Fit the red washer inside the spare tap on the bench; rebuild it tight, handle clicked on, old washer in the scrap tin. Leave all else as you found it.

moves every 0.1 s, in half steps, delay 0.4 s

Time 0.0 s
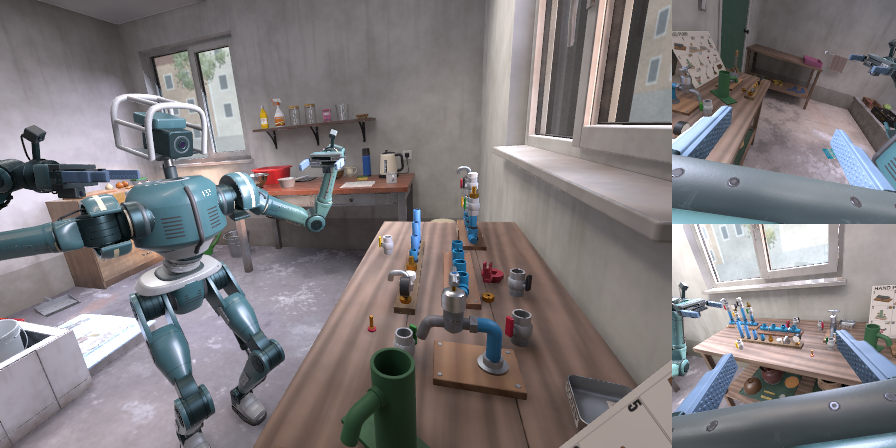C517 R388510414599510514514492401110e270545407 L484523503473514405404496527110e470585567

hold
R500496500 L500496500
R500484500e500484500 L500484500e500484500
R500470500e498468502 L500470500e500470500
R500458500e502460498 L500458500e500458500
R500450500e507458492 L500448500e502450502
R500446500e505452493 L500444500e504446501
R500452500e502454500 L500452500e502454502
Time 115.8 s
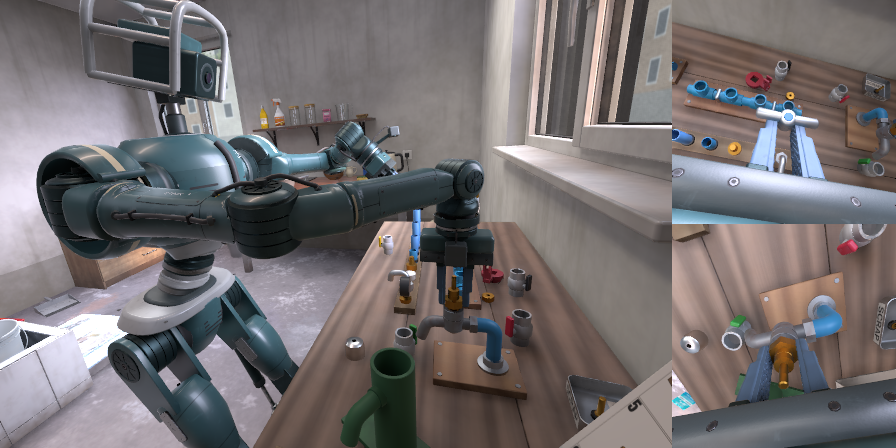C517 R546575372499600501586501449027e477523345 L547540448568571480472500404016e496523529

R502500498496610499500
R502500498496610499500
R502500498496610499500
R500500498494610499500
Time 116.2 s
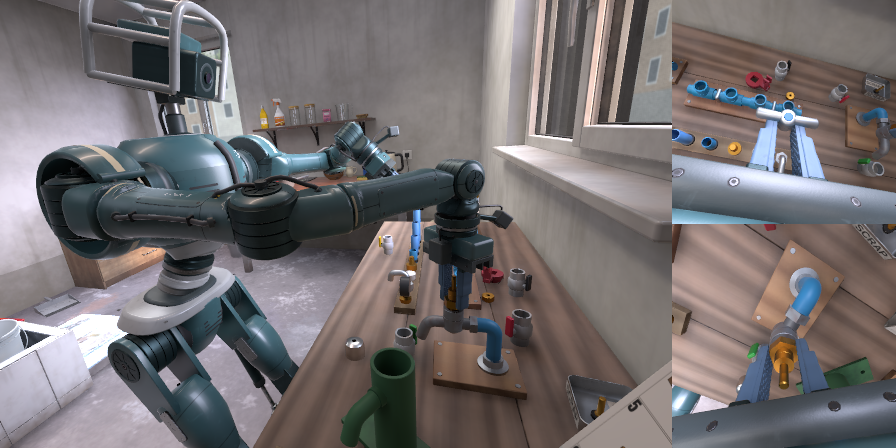C517 R546575372499600501523502403027e477524345 L547540448568571480472500404016e496523529

R500500498494610499500
R500500498496610499500
R500500498496610501500
R500500498496610501500
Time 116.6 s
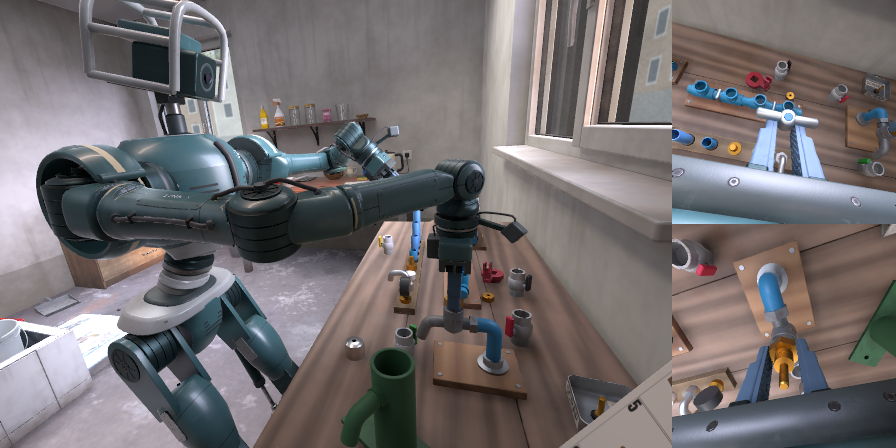C517 R546575372500600501438501422027e476525344 L547540448568571480472500404016e496523529

R500500498496610501500
R500500498496610501500
R498500498496610501500
R498500498496610501500
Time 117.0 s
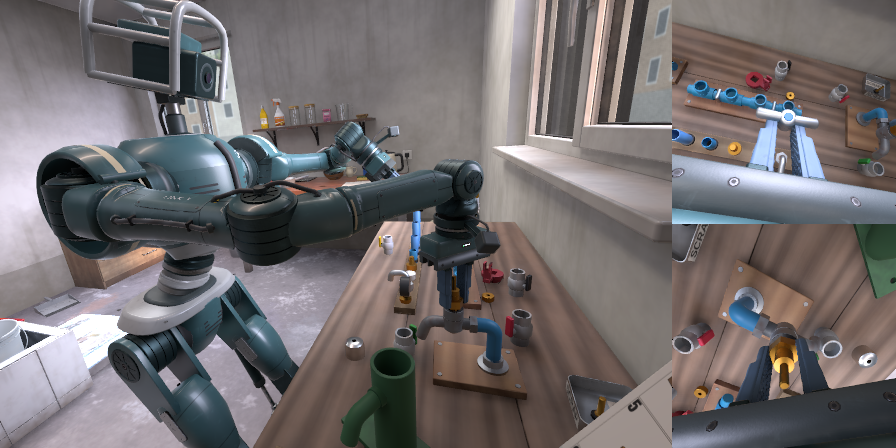C517 R546575372500600501400500491027e476525344 L547540448568571480472500404016e496523529

R498500498496602501500e502510508
R498500498496564501500
R498500498498524500500
hold
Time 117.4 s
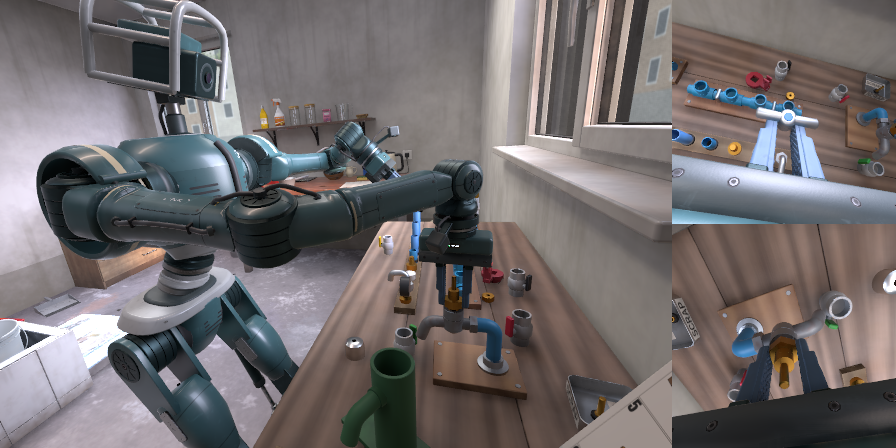C517 R546575372500600501418499558027e476526344 L547540448568571480472500404016e496523529

hold
R500500498498500500513
hold
hold
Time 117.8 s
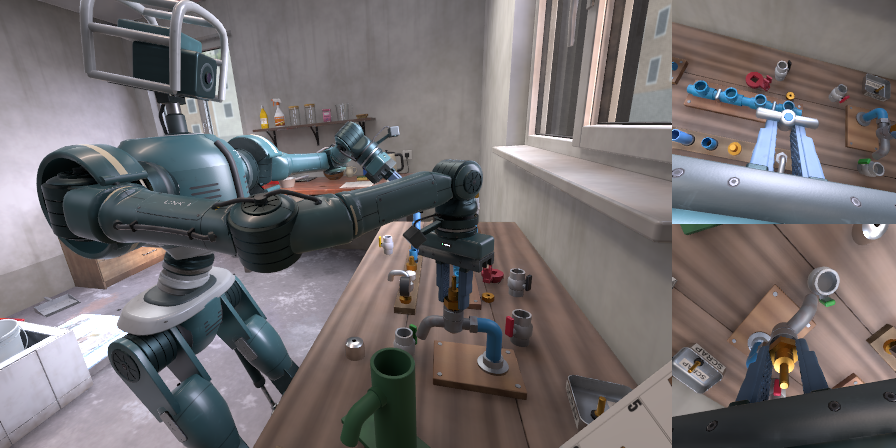C517 R546575372500600501438499578027e476528345 L547540448568571480472500404016e496522529

hold
R500500502498492500500
R500500500500454502500
R500500500500414502500
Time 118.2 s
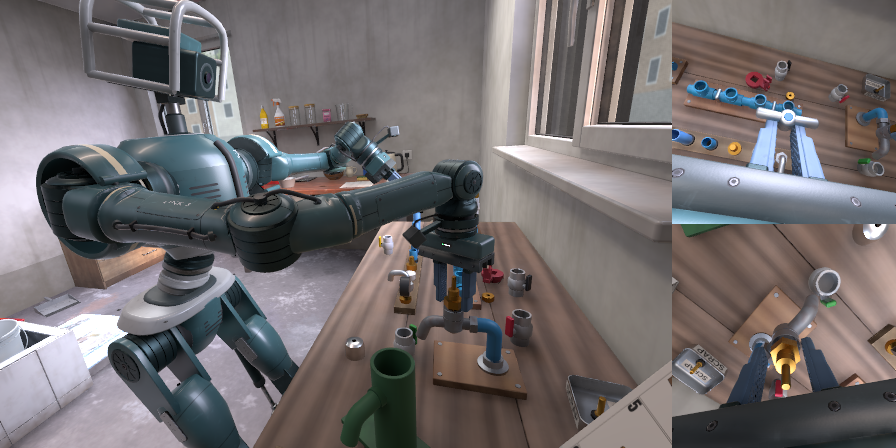C517 R546575372500600500438500579040e476527345 L547540448568571480472500404016e496522529

R500500500500394502500
R502498500500392500500
R502498500502390502500
R500500500502390502500
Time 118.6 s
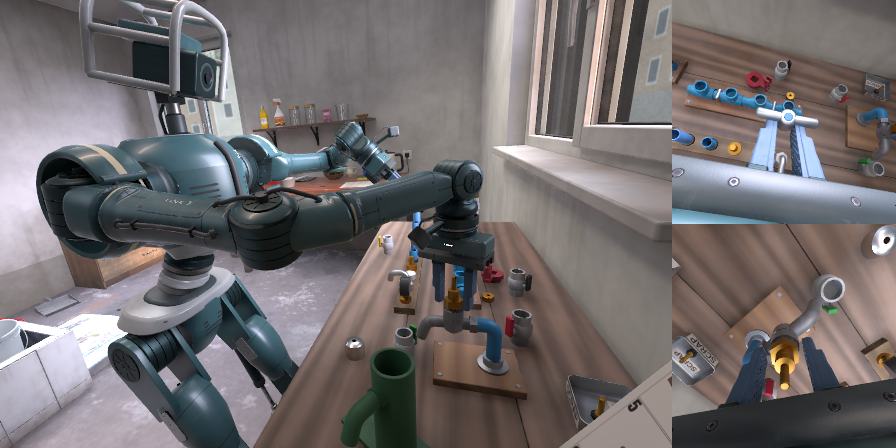C517 R546575372499600500417499555040e476527345 L547540448568571480472500404016e496522529

R500502502500390502500
R500500502500390500500
R502500500500390500500
R502500500500390502500
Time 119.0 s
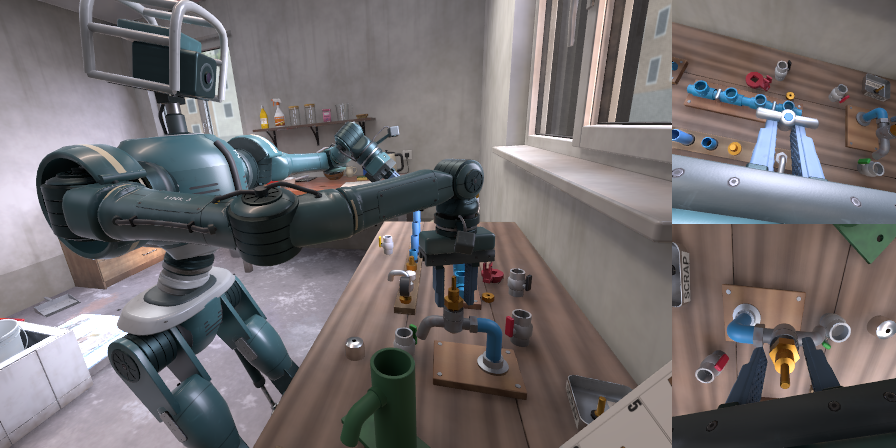C517 R546575372499600500402499478040e476525345 L547540448568571480472500404016e496522529

R500500502500390502500
R500498502502390502500
R500500500502392502500
R500500500500392502500
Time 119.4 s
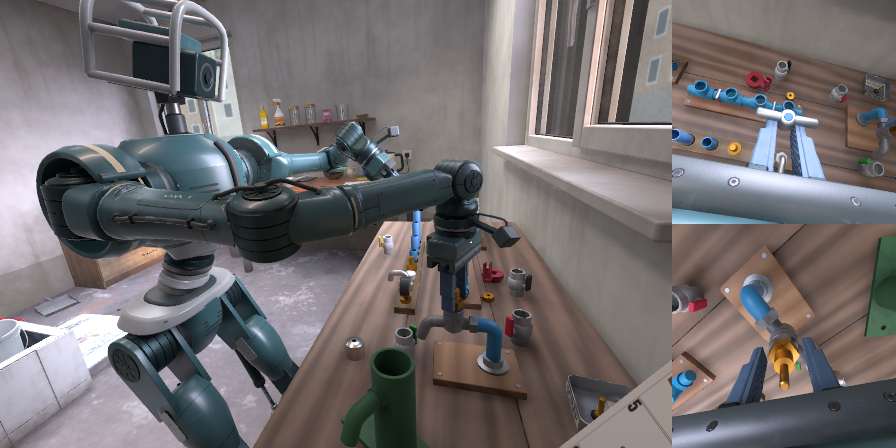C517 R546575372499600499448499415040e477524345 L547540448568571480472500404016e496522529

R500500502500390500500
R500500500500390500500
R498500500500390502500
R498500500500390502500
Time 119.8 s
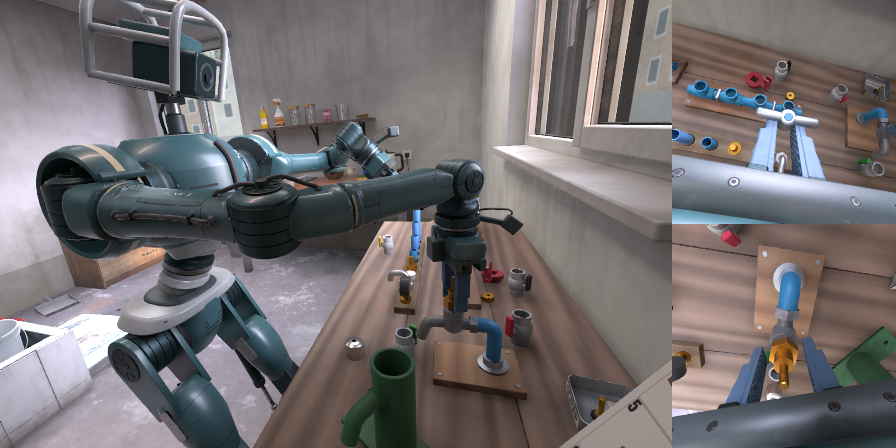C517 R546575372499600500525500403040e477523345 L547540448568571480472500404016e496522529

R500500500502390502500
R500500500502390502500
R500500500500392502500
R498500500500390502500
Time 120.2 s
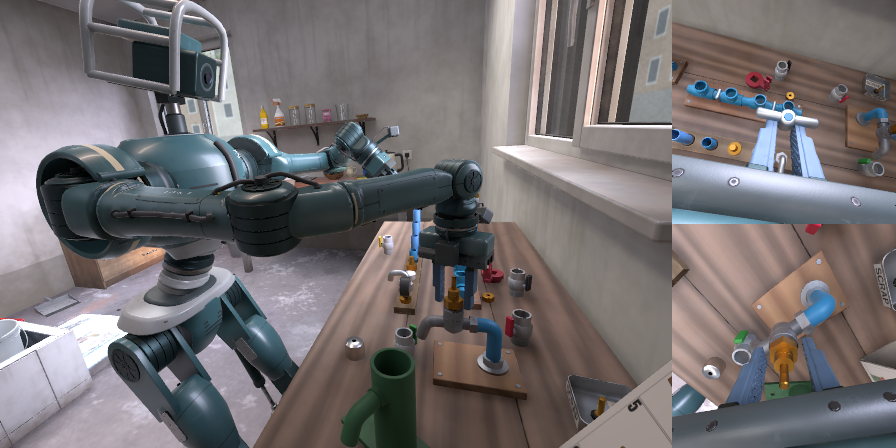C517 R546575372500600499587500452040e477523345 L547540448568571480472500404016e496522529

R498500500500390502500
R500500498500390502500
R500500498500390502500
R500500498500398502500
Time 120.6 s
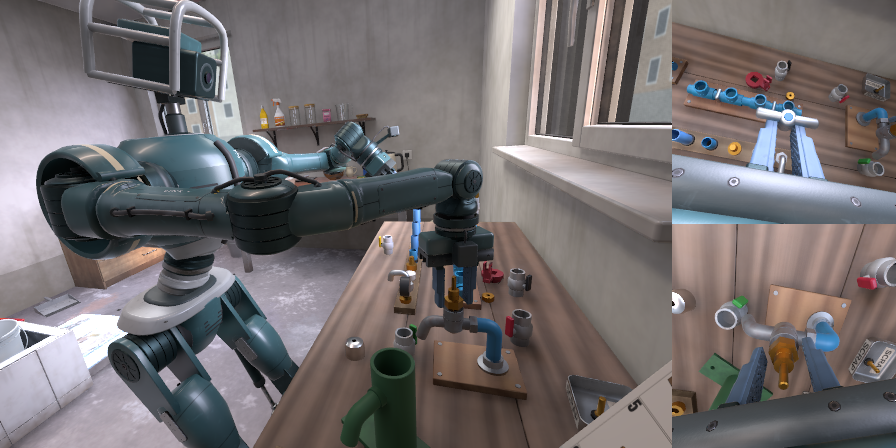C517 R546575372499600500596501529040e477522344 L547540448568571480472500404016e496522529

R500500500500436500500
R500500500500476500500
hold
hold
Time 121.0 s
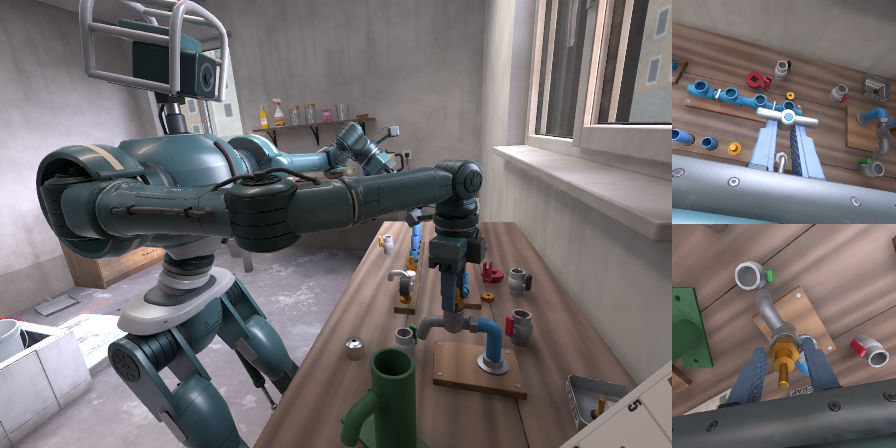C517 R546575372499600499547501588040e477521344 L547540448568571480472500404016e496522529

R500500500500500500460
hold
hold
hold
R500500500500508500500
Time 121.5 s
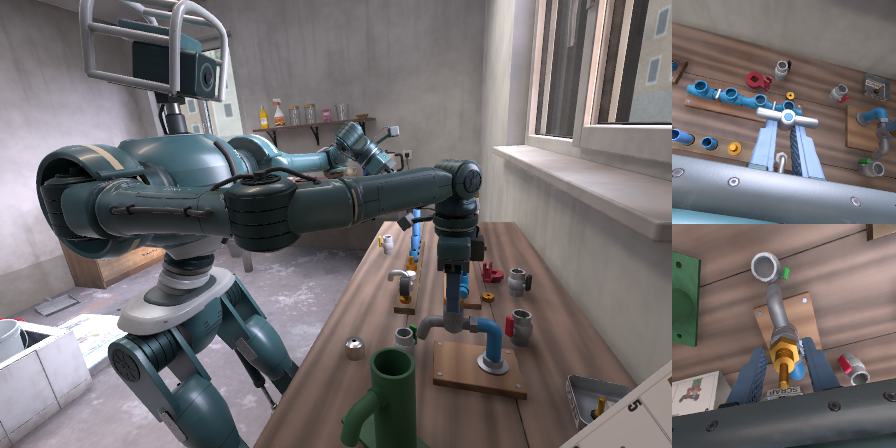C517 R546575372499600499537501593040e477521344 L547540448568571480472500404016e496522529

R500500500500546500500
R500500500500586498500
R500500500500604498500e500510500
R500500500500608498500
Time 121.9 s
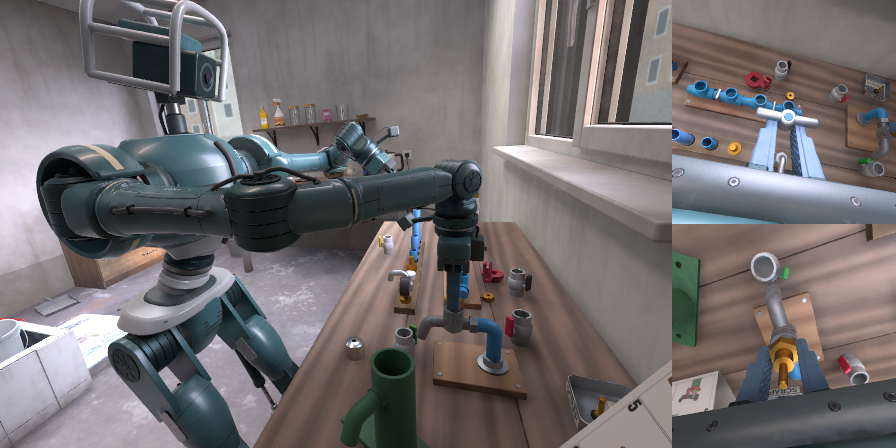C517 R546575372500600499537501593027e477521344 L547540448568571480472500404016e496522529

R500500500500610498500
R500500500498610498500
R500500500497610497500
R502500500497610497500
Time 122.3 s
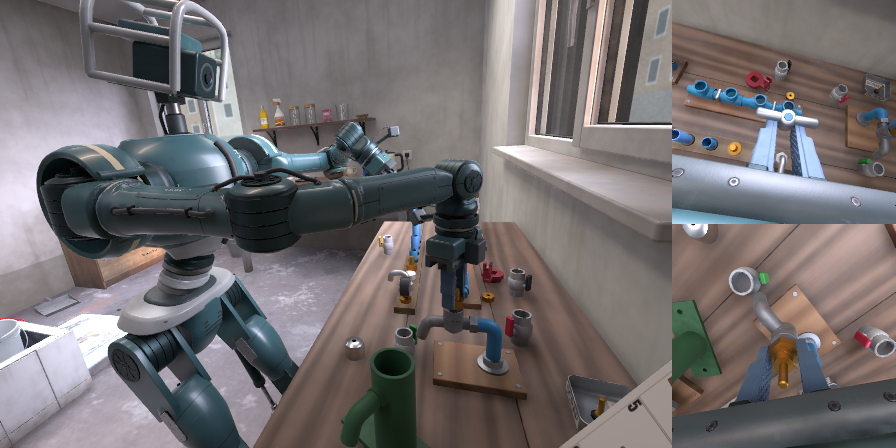C517 R546575372499600500584501555027e477523345 L547541448568571480472500404016e496523529

R502500500498610498500
R502500500498610498500
R502500500495608497500
R502500498496610499500
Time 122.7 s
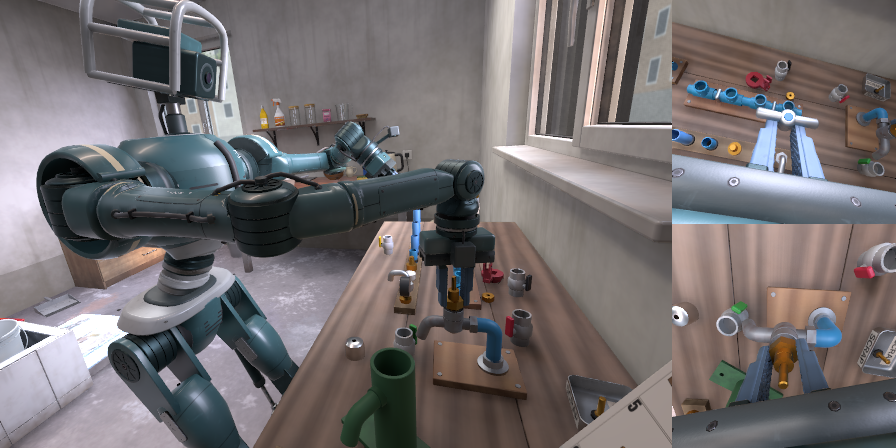C517 R546575372499600501597501477027e477523345 L547540448568571480472500404016e496522529

R502500498496610499500
R502500498495610497500
R502500498496610499500
R502500498496610499500
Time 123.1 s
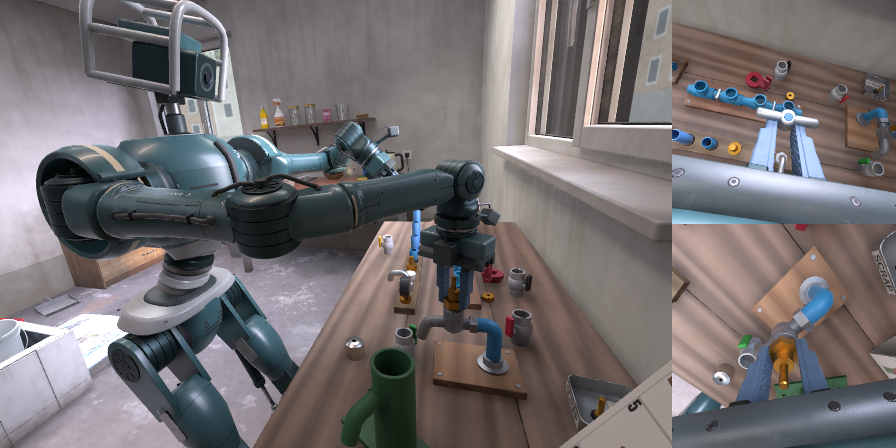C517 R546576372499600501551501414027e477523345 L547540448568571480472500404016e496522529

R502500498496610499500
R502500498496610499500
R500500498494610499500
R500500498494610499500
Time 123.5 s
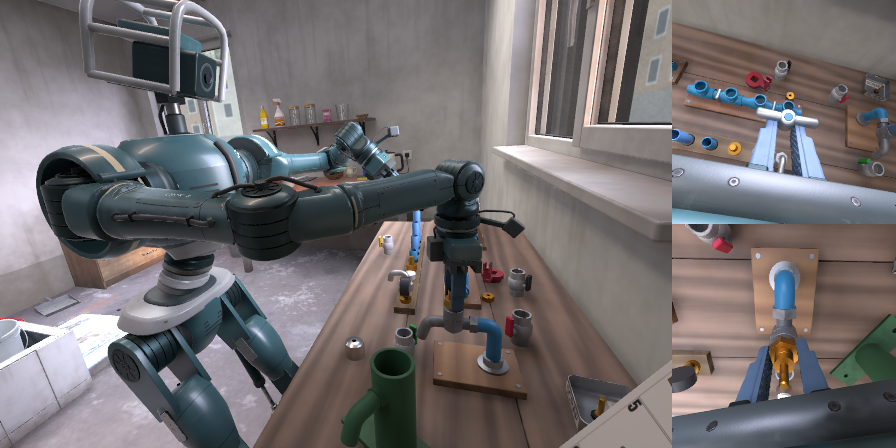C517 R546576372499600502473501404027e476524345 L547540448568571480472500404016e496522529

R500500498496610501500e499512506
R500500498496610501500
R500500498496610501500
R500500498496610501500
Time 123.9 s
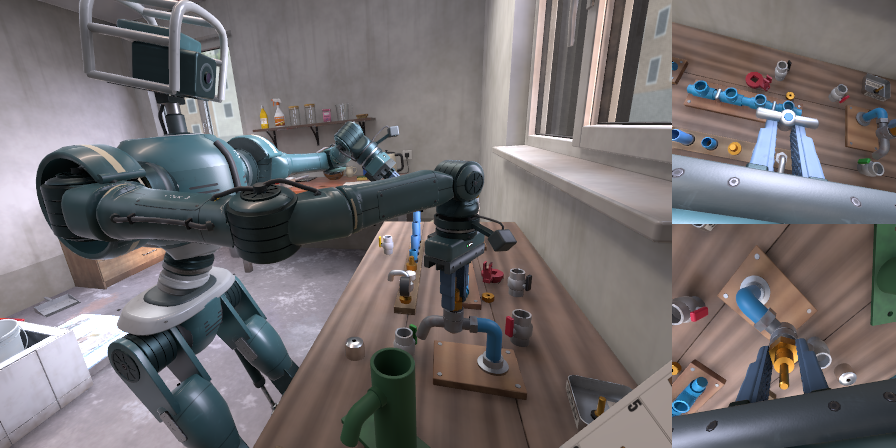C517 R546576372500600501412500452027e476525344 L547540448568571480472500404016e496522529

R498500498496610501500
R498500498496602501500
R498500498498564500500
R500500498498524500500
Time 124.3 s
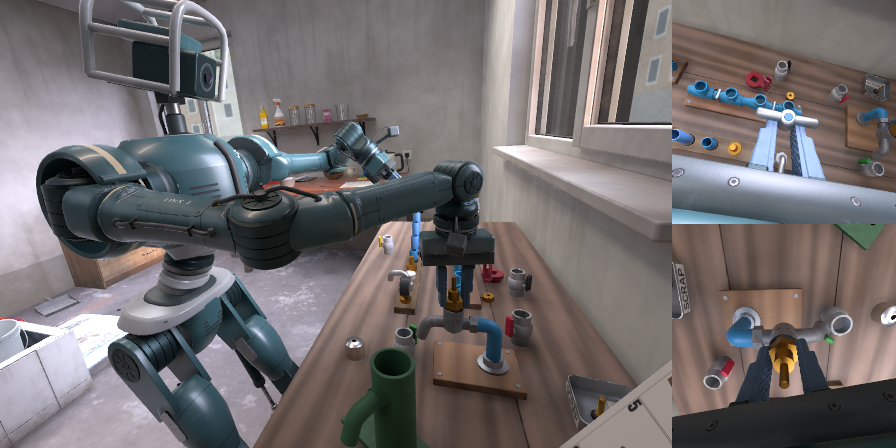C517 R546576372500600501405500530027e476527345 L547540448568571480472500404016e496522529

hold
hold
R500500498498500500513
hold
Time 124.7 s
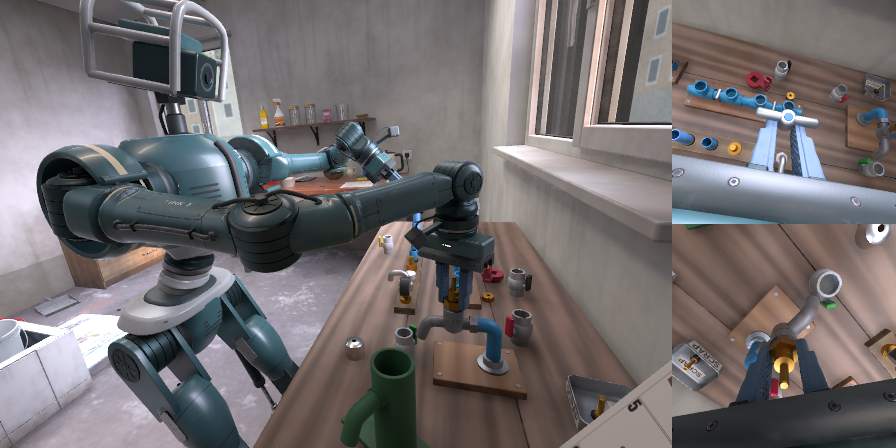C517 R546576372500600501437499578027e476528345 L547540448568571480472500404016e496522529

hold
hold
R498500502498492500500
R500500500500454500500
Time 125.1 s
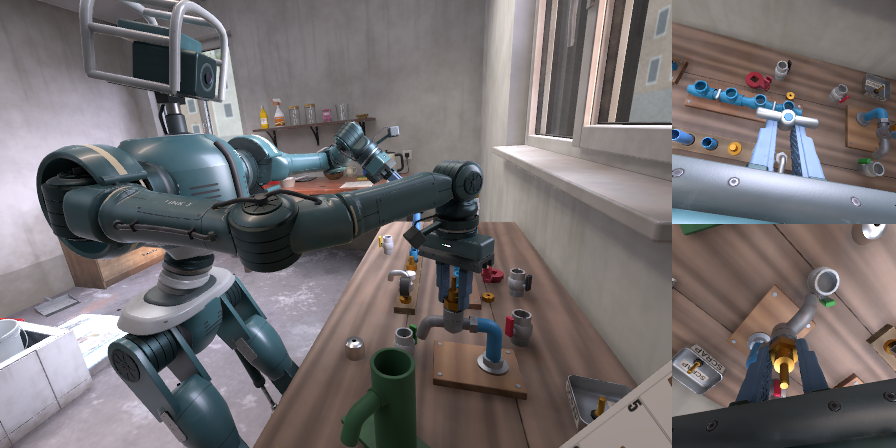C517 R546576372500600501438499579035e476528345 L547540448568571480472500404016e496522529

R500500500500414502500
R502500500500394502500
R502500500500390502500
R502498500502390502500
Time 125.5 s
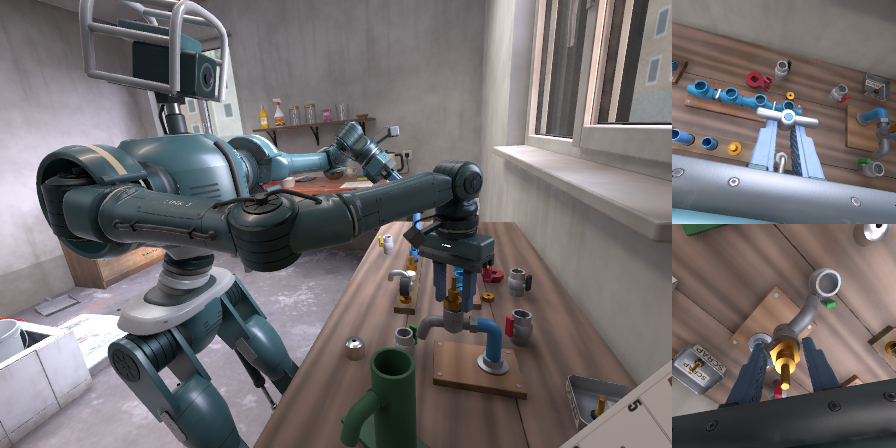C517 R546576372500600500434500575040e476527345 L547540448568571480472500404016e496522529

R500498500502390500500
R500500502500390500500
R500500502500390502500
R502500500500392502500
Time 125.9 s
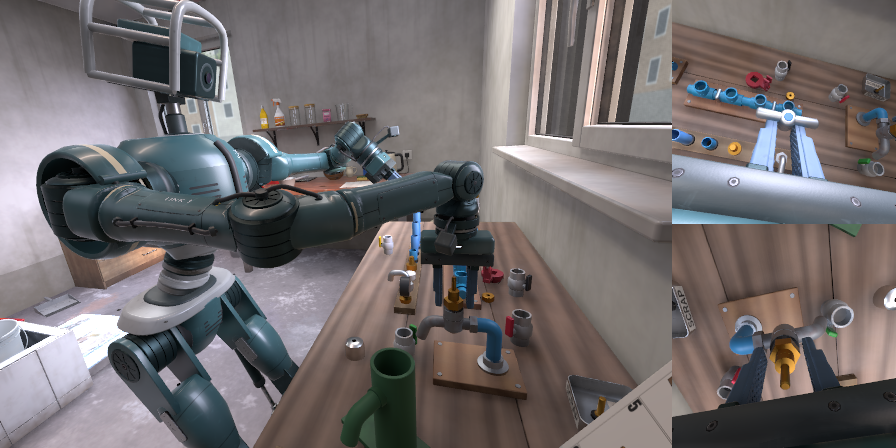C517 R546576372499600500400499508040e476526345 L547540448568571480472500404016e496522529

R502500500500392502500
R500500502500390500500
R500500502502390500500
R500500500502390502500
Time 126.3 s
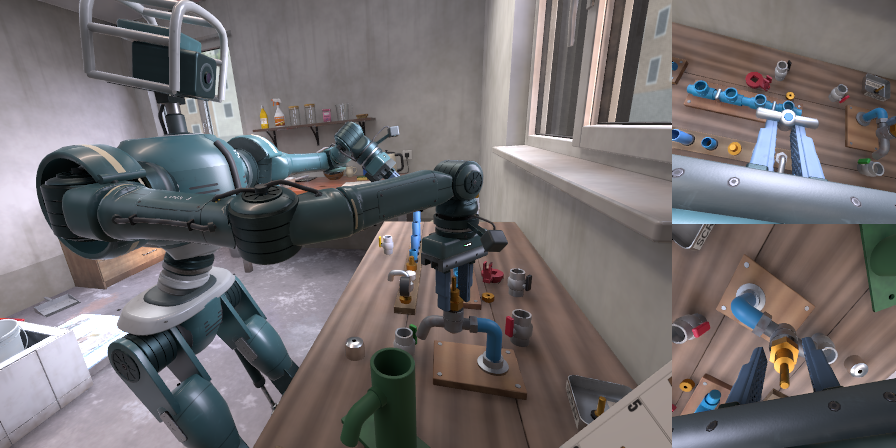C517 R546576372499600500425499434040e477525345 L547540448568571480472500404016e496522529

R500500500500390502500
R498500502500390502500
R498500500500390502500
R500500500500390502500
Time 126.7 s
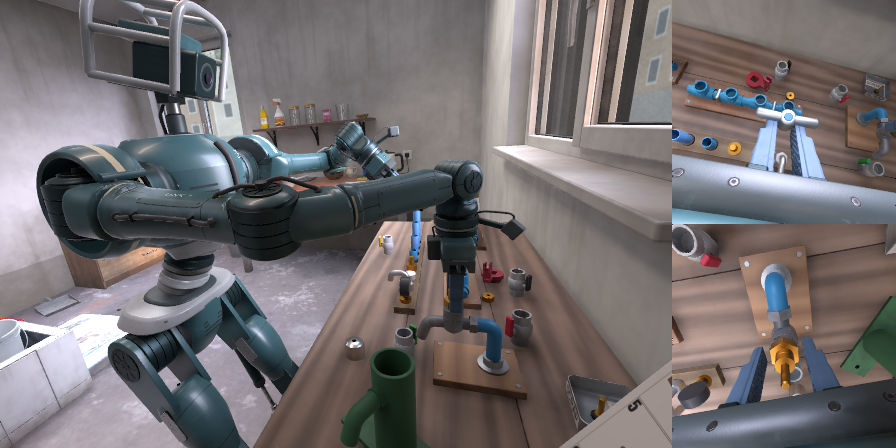C517 R547576372500600500496500400040e477524345 L547540448568571480472500404016e496522529

R500500500500390502500
R498500502502390502500
R498500500502390502500
R500500498500390500500
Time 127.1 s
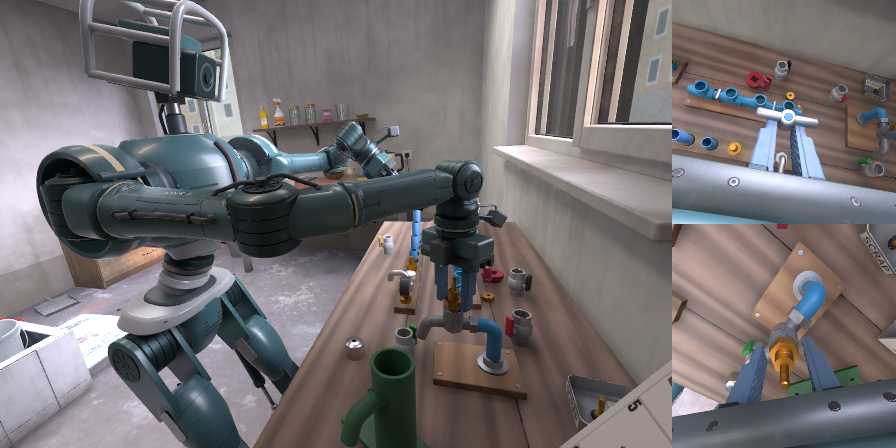C517 R546576372499600500569500428040e477523345 L547540448568571480472500404016e496522529

R500498500500390500500
R500500500500392502500
R498500498500392502500
R498500498500390502500
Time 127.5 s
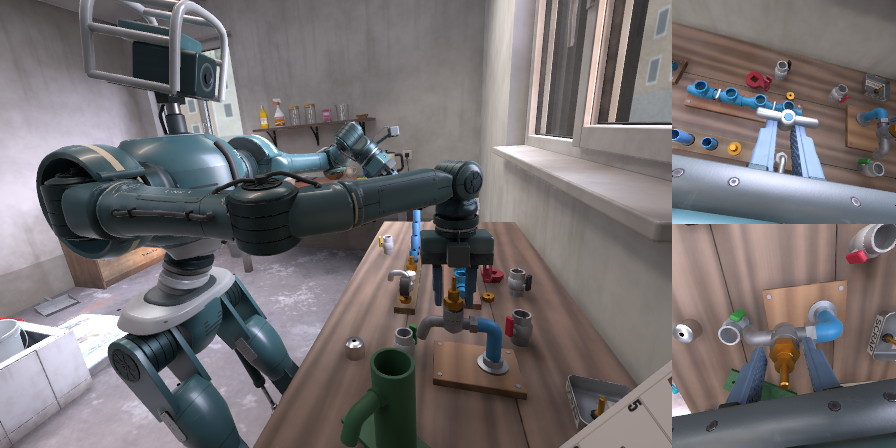C517 R546576372499600500600501500040e477522344 L547540448568571480472500404016e496522529

R500500498500398502500
R500500500500434502500
hold
R500500500
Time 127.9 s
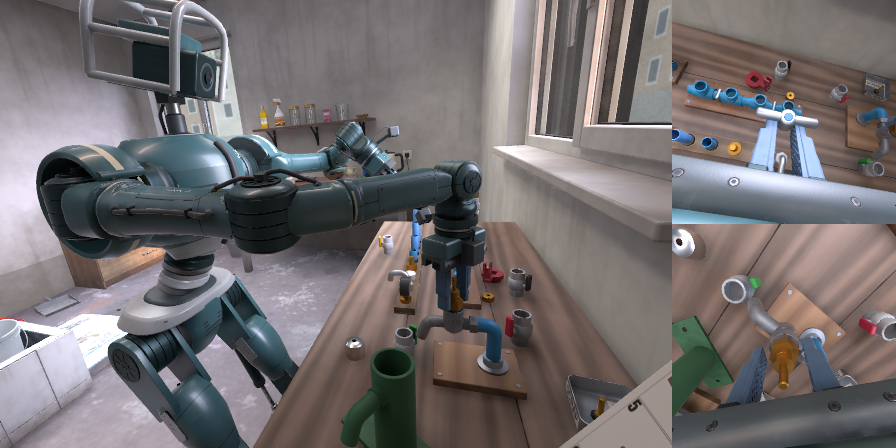C517 R546576372500600500570500572040e476522344 L547540448568571480472500404016e496522529

hold
R500500500500500500460
hold
hold
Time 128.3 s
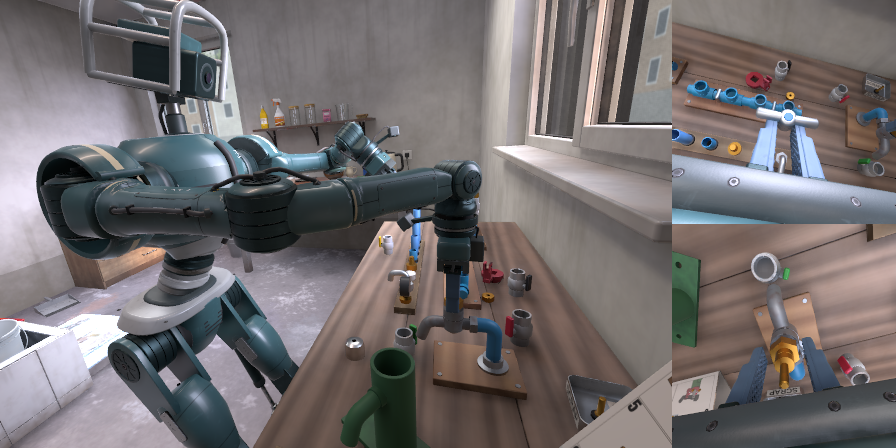C517 R546576372499600500536501593040e476521344 L547540448568571480472500404016e496522529

hold
R500500498500508500500
R500500500500546500500
R500500500500586498500
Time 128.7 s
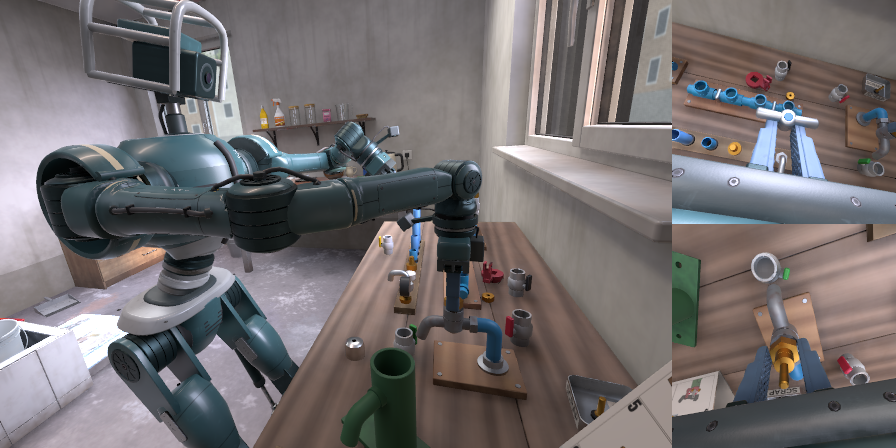C517 R546576372500600500536501593028e477521344 L547540448568571480472500404016e496522529

R500500500500606498500e500510500
R500500500500608498500
R500500500498610498500
R502500500498610498500
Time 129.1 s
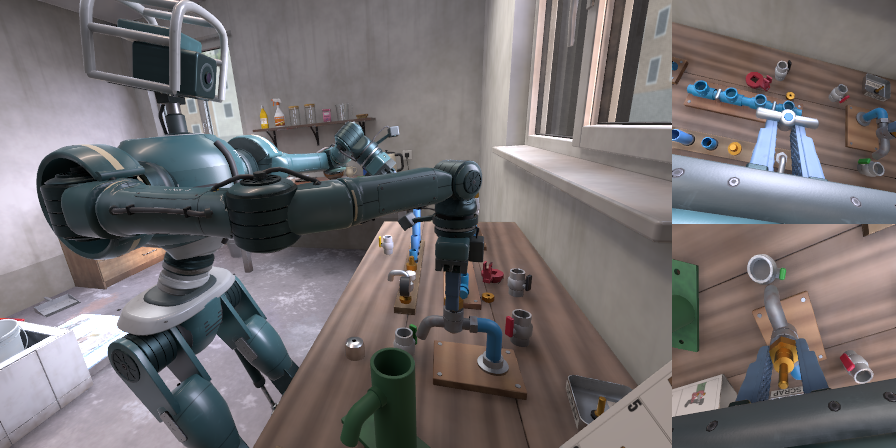C517 R546576372499600500556501583027e477521344 L547540448568571480472500404016e496522529

R502500500497610497500
R502500500497610497500
R502500498498610498500
R502500498498610498500
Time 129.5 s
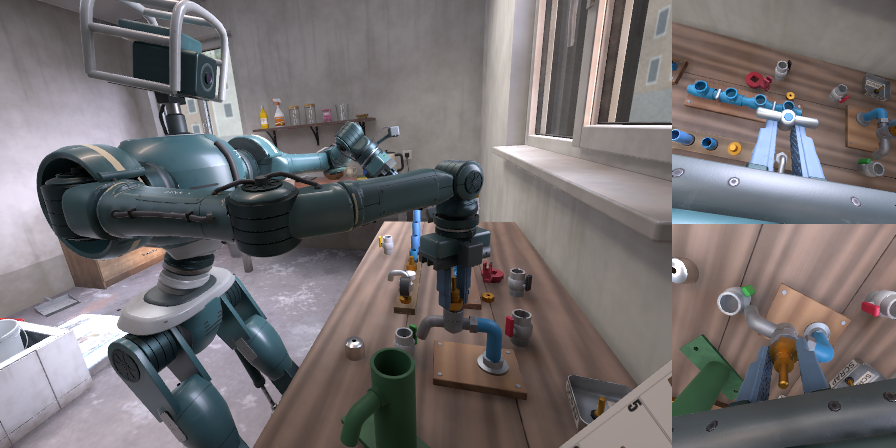C517 R546576372499600501598501517027e477523345 L547540448568571480472500404016e496522529

R502500498496610499500
R500500498496610499500
R500500498496610499500
R500500498496608499500
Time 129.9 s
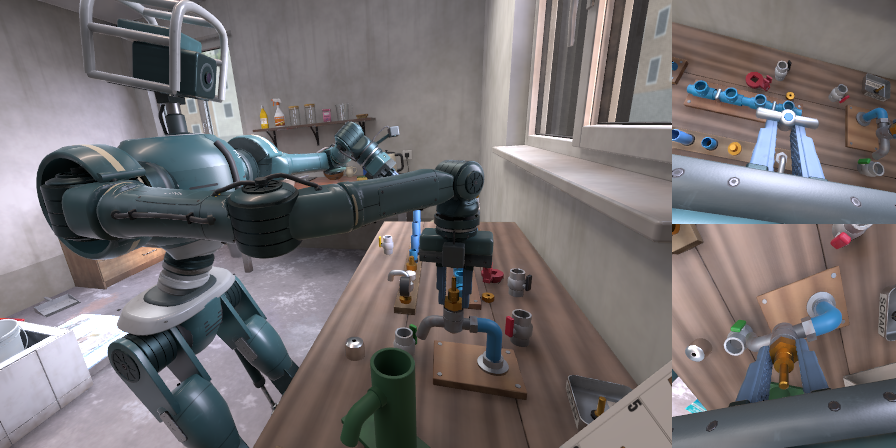C517 R546576372499600501581501441027e477523345 L547540448568571480472500404016e496522529

R500500498496608499500
R500500498496610499500
R500500498496610499500
R500500498494610499500
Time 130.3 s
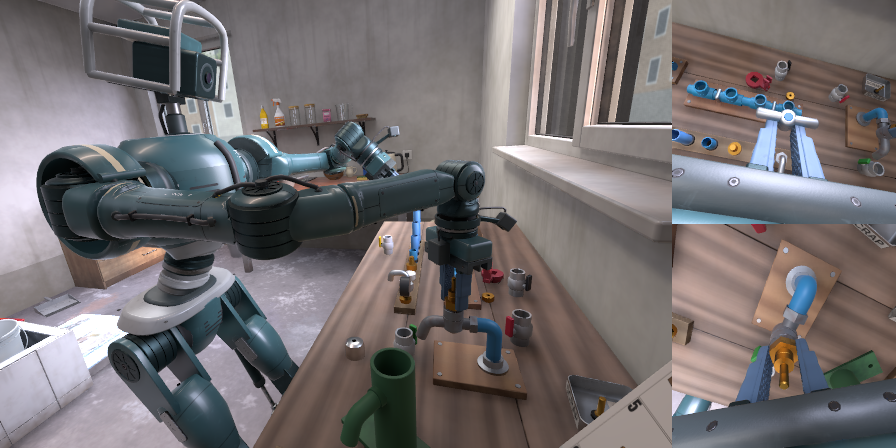C517 R546576372499600502504502400027e477524345 L547540448568571480472500404016e496522529

R500500498494610499500
R500500498496610501500
R500500498496610501500
R500500498496610501500e499508506
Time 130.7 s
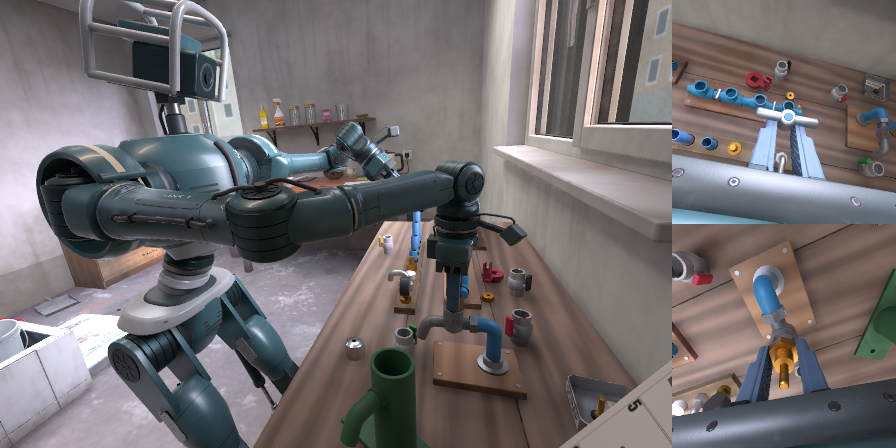C517 R546576372500600502438501421027e476525344 L547540448568571480472500404016e496522529

R500500498498610500500
R500500498498610500500
R500500500498610500500
R500500500498604500500
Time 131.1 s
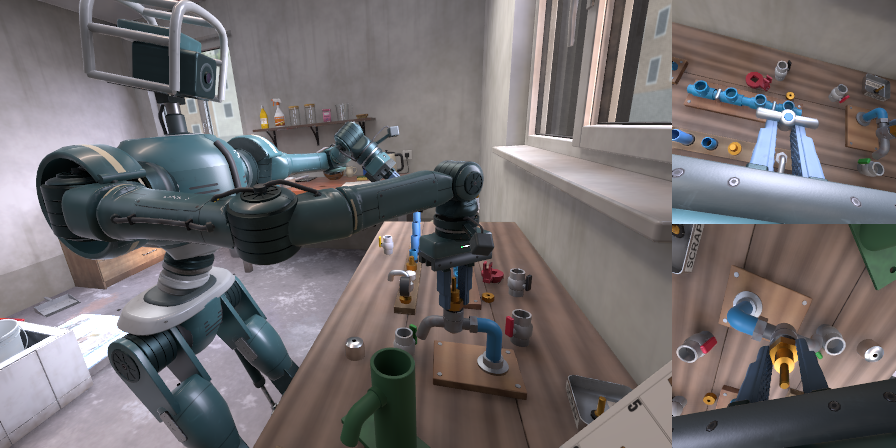C517 R546576372500600501400500490027e476526344 L547540448568571480472500404016e496523529

R500500500496566501500
hold
R500500498498504500500
hold
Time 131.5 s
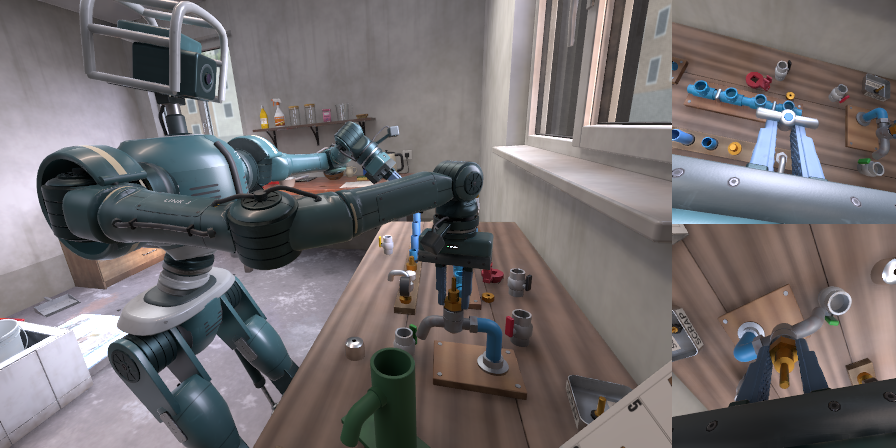C517 R546576372500600501424499565027e476527345 L547540448568571480472500404016e496523529

hold
R500500500498500500513
hold
R500500500
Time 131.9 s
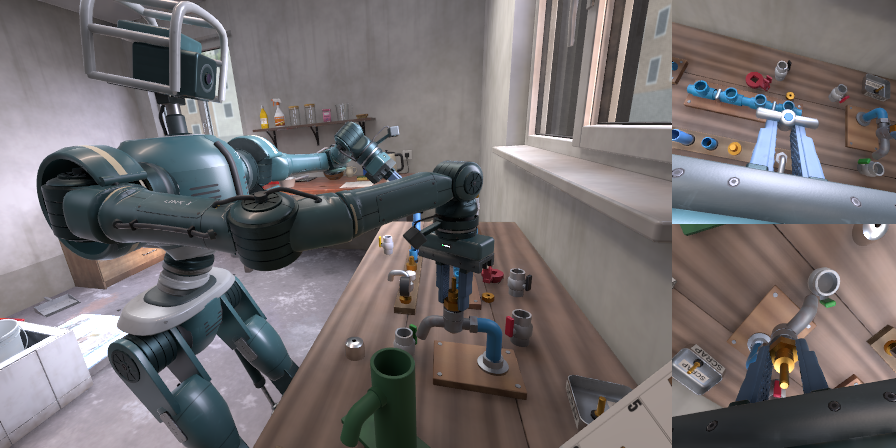C517 R546576372500600501438499578027e476527345 L547540448568571480472500404016e496523529

hold
R500500500500492500500
R500500500500454500500
R500500500500414500500
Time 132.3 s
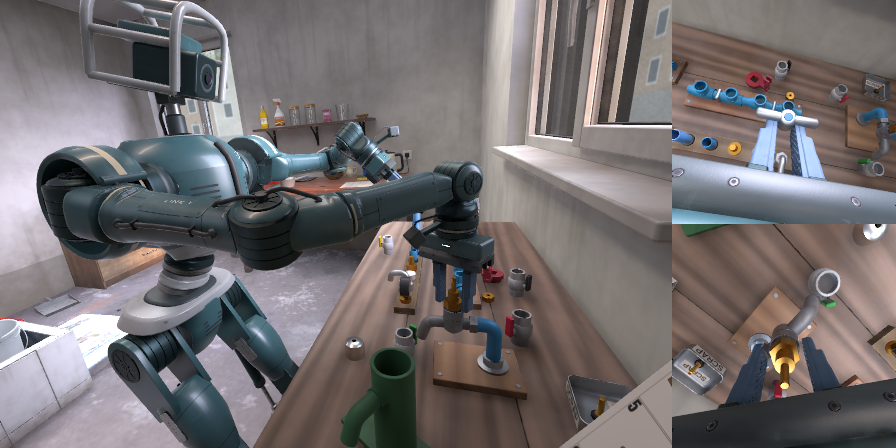C517 R546576372499600500438500578040e476527345 L547540448568571480472500404016e496523529

R502500500500396502500
R502500500500392502500
R500500502502390502500
R500500500502390502500
